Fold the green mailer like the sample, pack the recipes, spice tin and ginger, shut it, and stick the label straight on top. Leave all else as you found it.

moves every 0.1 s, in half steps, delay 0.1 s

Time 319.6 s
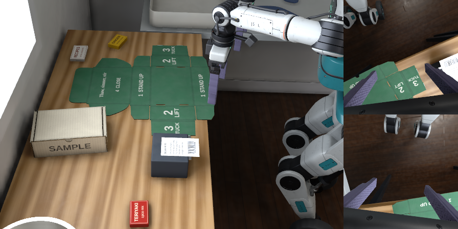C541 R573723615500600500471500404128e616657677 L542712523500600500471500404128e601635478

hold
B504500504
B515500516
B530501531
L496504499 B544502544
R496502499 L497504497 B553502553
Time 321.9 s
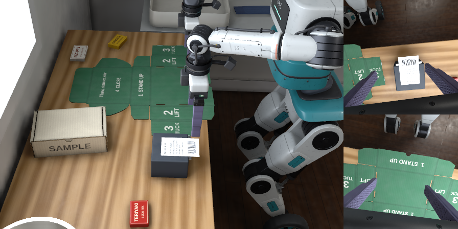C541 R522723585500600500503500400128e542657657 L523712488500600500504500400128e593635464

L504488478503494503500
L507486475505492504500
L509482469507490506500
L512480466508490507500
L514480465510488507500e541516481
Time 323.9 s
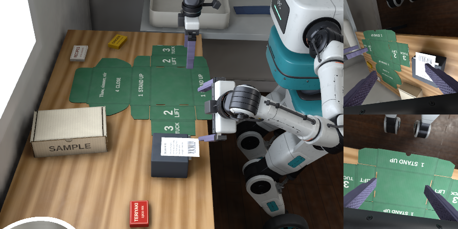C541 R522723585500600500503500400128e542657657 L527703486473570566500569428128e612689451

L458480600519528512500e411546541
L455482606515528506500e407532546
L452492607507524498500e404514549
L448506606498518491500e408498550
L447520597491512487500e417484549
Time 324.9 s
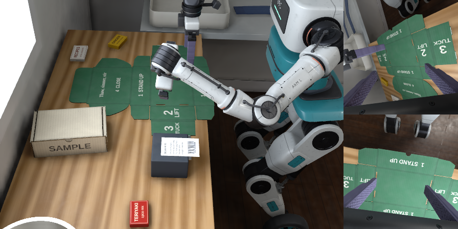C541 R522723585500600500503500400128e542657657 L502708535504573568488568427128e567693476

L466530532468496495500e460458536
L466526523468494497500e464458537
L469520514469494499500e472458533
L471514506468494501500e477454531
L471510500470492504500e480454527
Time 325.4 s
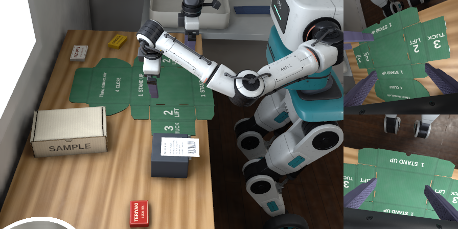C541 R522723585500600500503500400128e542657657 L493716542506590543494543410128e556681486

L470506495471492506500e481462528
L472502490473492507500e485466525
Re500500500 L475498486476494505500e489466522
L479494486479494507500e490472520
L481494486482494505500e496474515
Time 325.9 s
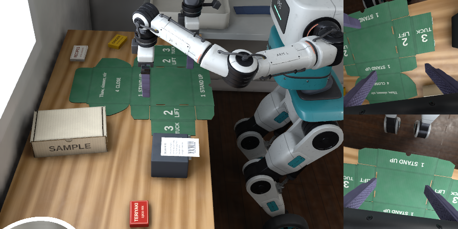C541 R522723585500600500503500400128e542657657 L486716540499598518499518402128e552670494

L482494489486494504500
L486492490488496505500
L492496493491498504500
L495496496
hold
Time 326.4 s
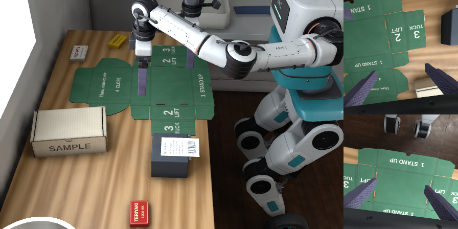C541 R522723585500600500503500400128e542657657 L482715537495600507503507400128e550666498

hold
R489514503497534497497 L500542500500500500481
R479528508493568494495 L500584500500500500461e504536487
R474534511492580491500 L498600499
R474532509492578491500 L500596500499500502460
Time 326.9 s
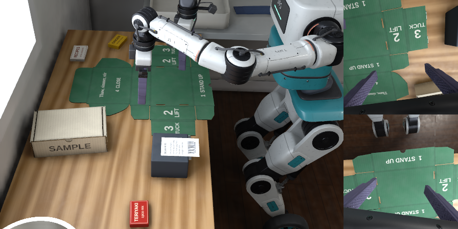C541 R519727586503600497471498404125e542659659 L482726537495600507503507400116e550670497

R474532509492578491497 L502596501499500502464
R474534509493580494494 L500588500
R472534509493580494500 L500554500
R472532509492580493500
R472532509492580493500e504514522 L500500500
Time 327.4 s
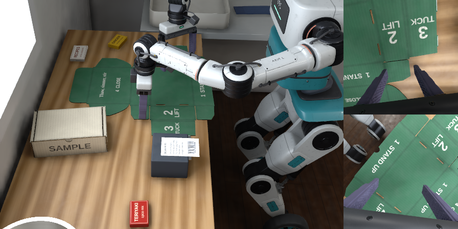C541 R512736588504599487413497451117e543665664 L482747537494600506503507400069e551681495

R475538507492574493500e505512520
R482554505495550494500
R491568504499524498497
R496552501500510500500
R500530500
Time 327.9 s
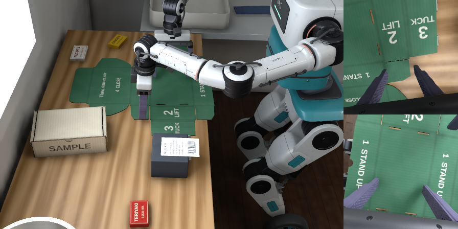C541 R507750590501598481400500497117e543671667 L482747537494600506503507400069e552681495

R500518500
R500522500
R500522500500498500500
hold
hold
hold
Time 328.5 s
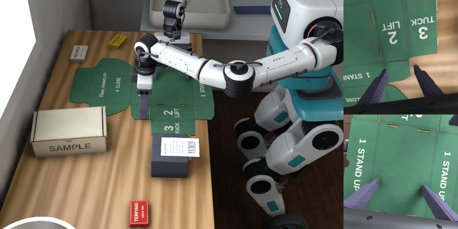C541 R507752590500598481400500498113e543673667 L483746537494600506503507400069e552681495

hold
hold
L496502499
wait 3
R500530500 L498518499
R500538500 L500532500
R500540500 L499534502
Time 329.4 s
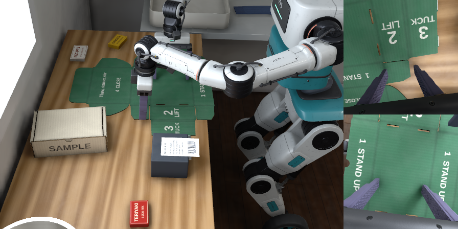C541 R507752590500598481400500498113e543673667 L483748537494600506503507400069e552681496

L497524503
L495514503
L496506505
L497506512
L497506518
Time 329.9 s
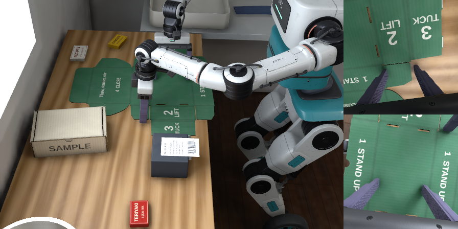C541 R507752590500598481400500498113e543673667 L483752538494600506503506400070e552684496

L496506520
L495504517
L496498515
L496488515504500499500
L496474515513500500500
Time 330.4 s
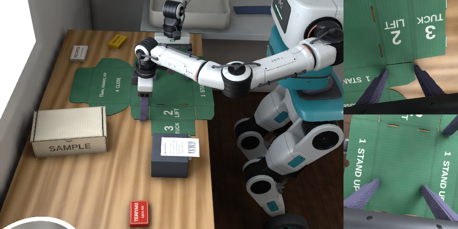C541 R507752590500598482400500498113e543673667 L483751540494600505503505400072e551683498

L497464518521502500500e507486477
L496456522523502500500
L496458520523500500500
L497480497521500500500
L496508472518500501500
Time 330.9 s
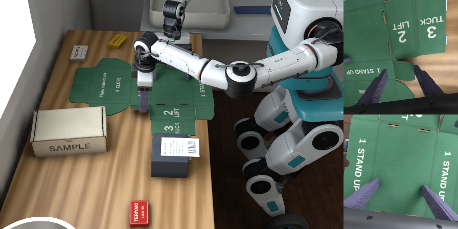C541 R507752590500598481400500498113e543673667 L483741542494598520503520402070e552680494

L495530465516500501500
L498538479515500500500
L497534495511500499500
L496522507506500500500
L495510517504500499500
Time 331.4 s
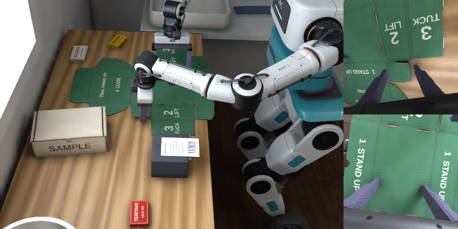C541 R507752590500598481400500498113e543673667 L483748537493595532503532405069e556686487

L495498524504500499500
L495476530506500500500
L496452536508500500500
L496442555513502500500
L495450567515502498500
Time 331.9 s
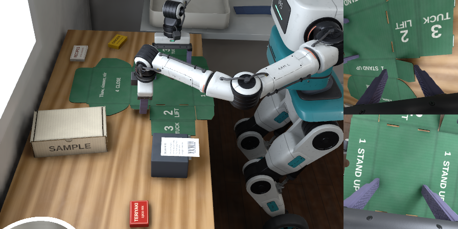C541 R507752590500598482400500498113e543673667 L483740544493593537503537407070e556685488

L493468573517500499500e491492518
L494488577518500501500
L494514577521500500500
L495534574519500499500
L495544555515500500500
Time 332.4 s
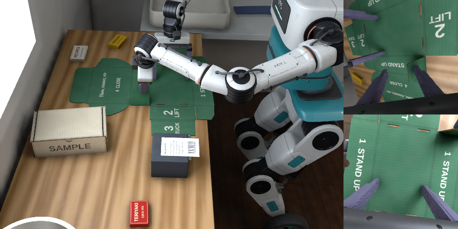C541 R507752590500598481400500498113e543673667 L482736564493586551502552414069e553685494

L501540532510500501500
L537514496494500498500
L577488466478500498500
L594486448471498500500e534470425
L598502443471500498500e537472431
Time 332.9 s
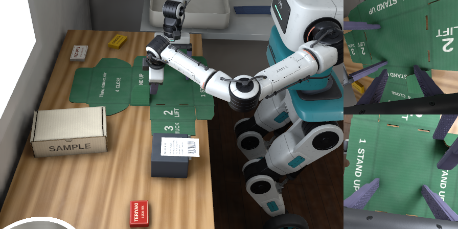C541 R507752590500598481400500498113e543673667 L493739565492588546502547412069e556689490

L593514438472500496500
L592524433472500496500
L593526431472502496500
L593528431472502496500
L592526433472500496500
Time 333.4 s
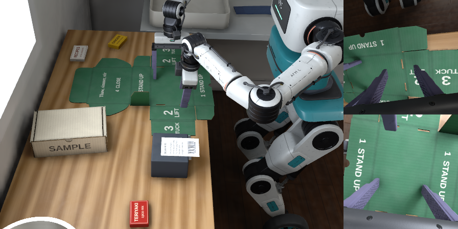C541 R507752590500598481400500498113e543673667 L520743548493597522503523403069e567685473

L587528438472500496500
L553532461482500497500
L516536488
L498532499e497504503
L496522501
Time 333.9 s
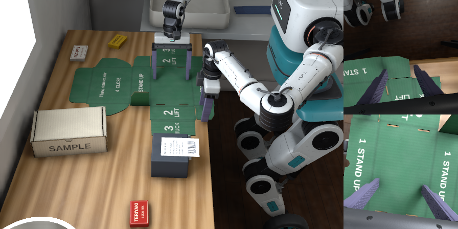C541 R507752590500598481400500498113e543673667 L535750539494600507503507400069e574685467

L495510503
L496506507
L494506513
L494506519
L496506520
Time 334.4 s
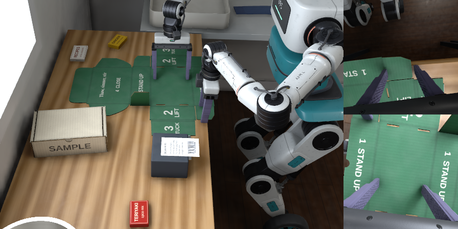C541 R507752590500598481400500498113e543673667 L535752540494600506503506400070e572685468

L497504518
L497498516
L497488516
L497474516513502500500
L497464518521502500507
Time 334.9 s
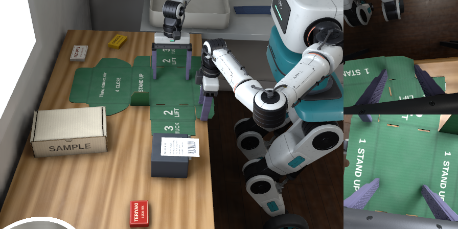C541 R507752590500598482400500498113e543673667 L535750542494600505503506400072e570685470

L496458520523500500500
L496458520523500500500
L497480497521500500500
L496506470519500499500
L497528466516500501500
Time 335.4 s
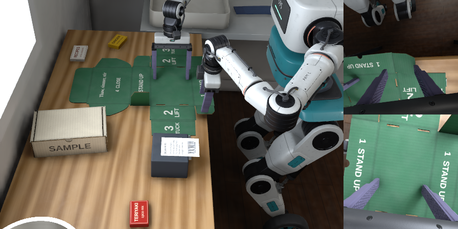C541 R507752590501598481400500498114e543673667 L535742542494597523503523403069e577683464

L495538480515500500500
L497534495509500498500
L496522507506500500500
L495510517504500499500
L495496524504500499500
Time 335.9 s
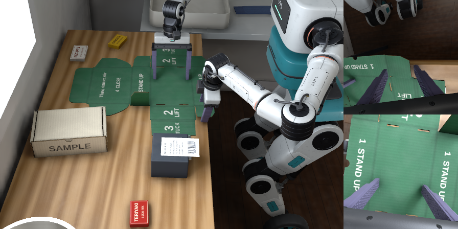C541 R507752590500598481400500498114e543673667 L535748539493594533503533406069e586685459

L496472528506500500500
L496452536510500501500
L495444553515500500500e478484512
L494448563515500500500
L494466571516500501500
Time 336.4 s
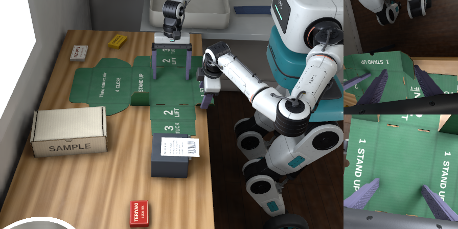C541 R507752590501598481400500498114e543673667 L535738549493592539503540408070e583684460

L496488578519500499500
L496514578519500499500
L493532573519500499500
L495542555516500501500
L495542532513500500500
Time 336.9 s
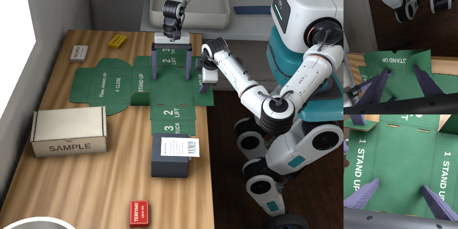C541 R507752590501598481400500498114e543673667 L534739569493584554503554416070e575688467

L496528513
hold
hold
hold
hold
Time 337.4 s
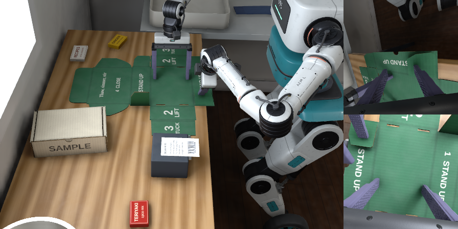C541 R507752590500598481400500498114e543673667 L534743572493582557502557418069e575692468

hold
L498466499487500500500
L502432494475504501510
L501446484470528510500
L500478473472554519520e472464517
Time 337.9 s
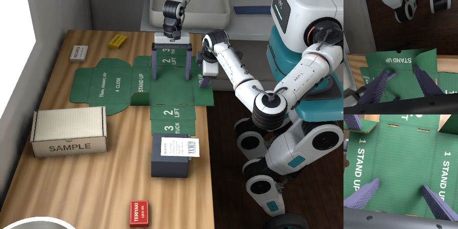C541 R507752590500598481400500498114e543673667 L535733571493588547498547412070e570687471

L495492465475566522500e482468511
L495492465475566522510
L495492465475566522500
L494492465475566522510
L492492464474566524500
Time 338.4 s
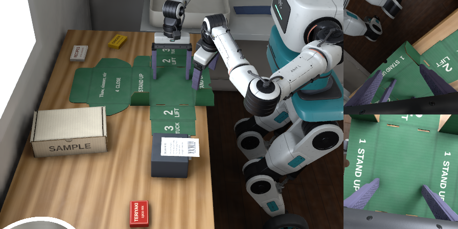C541 R507752590500598481400500498114e543673667 L535730562496596527438518424108e565679475

L492492464474566524510
L491492466475566522500
L491492468475566522508
L490502470475564522500
L489520474478556519500e507492490
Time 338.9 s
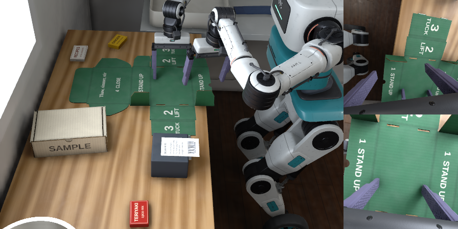C541 R507752590500598481400500498114e543673667 L534727553484598509404487475128e564674475

L489560482486532511500
L487590494
L476568497
L465522498
L465488500
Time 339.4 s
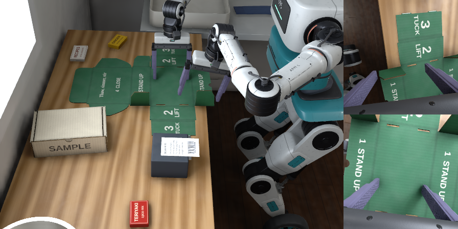C541 R507752590500598482400500498114e543673667 L530741549479598504402479496128e565679474

L466470501
L456464500501500502500
L446462499
L432468497
L428478498
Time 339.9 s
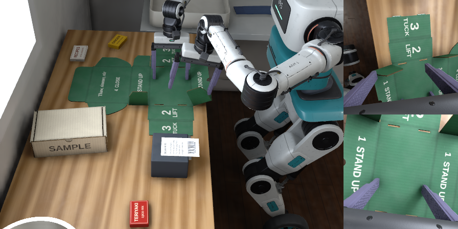C541 R507752590500598481400500499113e543673667 L521732549481598505402481497128e563676477

L424490497
L424504497
L426518497e486502521
L426524497e485504523
L411510497500500500500e477494537
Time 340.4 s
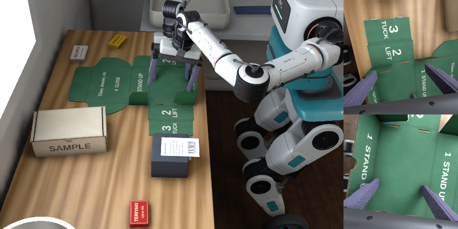C541 R507752590500598481400500499113e543673667 L503731549480598505402481496128e558674483

L397494497501500498500e470492554
L407504498501500498500e471500556
L434532498499500496500e477506550
L465572500499500496500
L493594502500500494500
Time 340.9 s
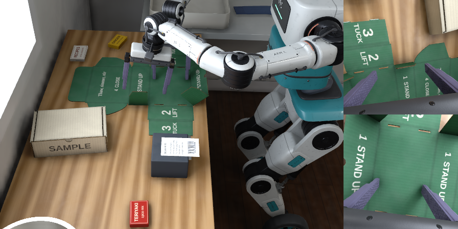C541 R507752590500598481400500499113e543673667 L482735548485599505401486497128e550674497

L527568500
L548522501
L544486500501500496500
L541474502500500485500
L544462505501502473500
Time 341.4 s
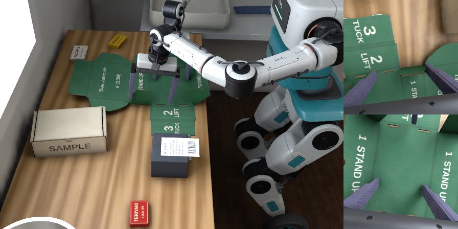C541 R507752590501598481400500497114e543673667 L489743548487599505401487496128e552679493

R501540502 L553456505502502465500
L560458503500502463500
L566464502500504465500
L568480501500502471500e501488496
L568494501500502479500
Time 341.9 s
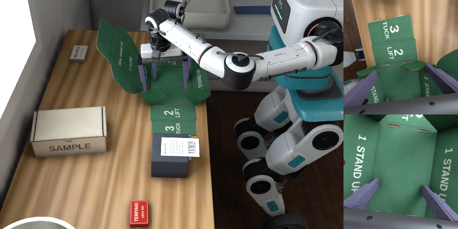C541 R507752590501598481400500496114e543673667 L504731549513599506401513498128e551675496

L566512501
L558524502
L535526500501498502500
L512522501501498511486
L498518499500500506500
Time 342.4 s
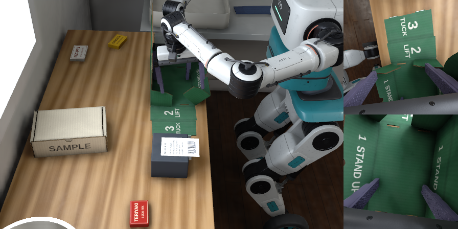C541 R507752590501598481400500496114e543674667 L517733549513599506401513498128e554676488

L487512500499500498463
L475512499
L469514499500500494460
L471522498501500498460
L477524500499500504460
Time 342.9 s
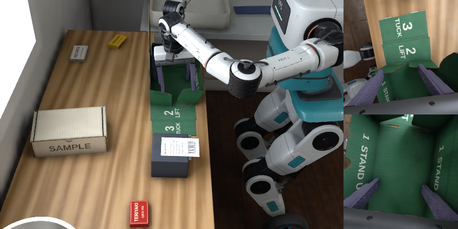C541 R507752590501598481400500496114e543674667 L512734549512599506401512498081e554676490

L484524499500500508477
L490524499500500508489
L494526498
L500528500499500498492
L501528502
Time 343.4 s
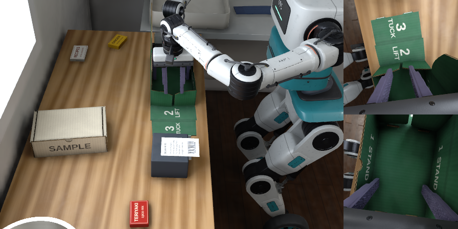C541 R507752590501598481400500496114e543674667 L509736549504600506400504497039e554677489

L507528506500500494491
L505528510
L511530512
hold
hold
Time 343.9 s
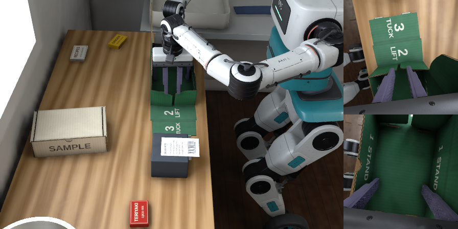C541 R507752590501598481400500496114e543674667 L508736549502600505400502496031e554677489

R499486546493502504466
R500432587490502507460e542460608
R502390592488502511460 L512528510
R515392577495496509460
R522434552501472511460
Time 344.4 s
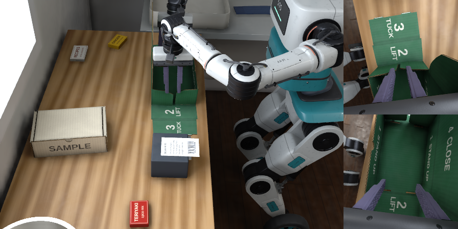C541 R508736606495597475400494498073e550667684 L508736551503600505400503496030e554678489

R528478531506446516460
R531498522506432516460
R532500520506432516460
R532500520506434516477e519500526
R532500520506432516496e520496525 L508528500500502492500
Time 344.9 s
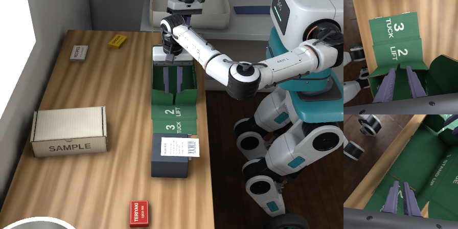C541 R517730614493597476417481448009e558665695 L508736551503600506400503497030e554678490

R530502519506432516500
R532504520506434516500
R530500519506434516500
R530502519506432516493
R530508519506434516500
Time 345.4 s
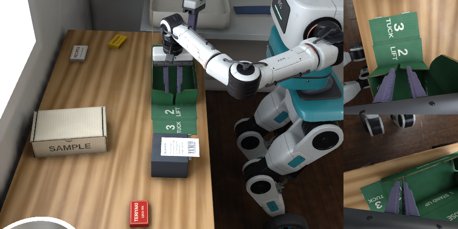C541 R526730619492597476468474409000e564666702 L508736551503600506400503497030e554677489

R525520520504442514500
R518554524502464507500e526518524
R505582526501486502500e518526516
R471564514e497520497
R446564507
